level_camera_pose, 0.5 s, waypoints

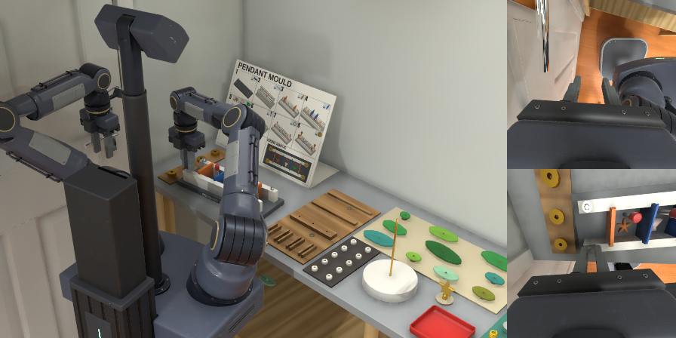R -204 1167 1946, 0 100 0, 79 0 -62, 14. L -424 1023 1784, 0 100 0, 79 0 -62, 40. Camera 1236, 0 52 85, 100 0 0
R449792737500600500579500438014 L394756696500600500579500438040

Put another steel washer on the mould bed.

R449793737500600500579500438000
